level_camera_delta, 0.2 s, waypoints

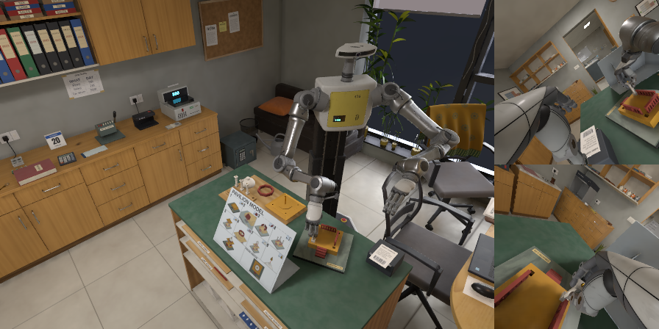R 270 1082 1007, -1 100 -2, -39 -2 -92, 7, tips 18 44 132, 26 68 133, 5 66 131, -11 43 71. L 603 951 1012, -29 91 -30, 62 42 66, 104, tips 9 10 133, 25 -112 135, 6 -113 135, -11 -113 131. Base. Camera 1183, -3 56 83, 100 5 0

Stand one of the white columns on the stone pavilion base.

R500500501500500500513t498489500i500509501m501509501r500500500 L500500500t500500500i500500500m500500500 B500500500
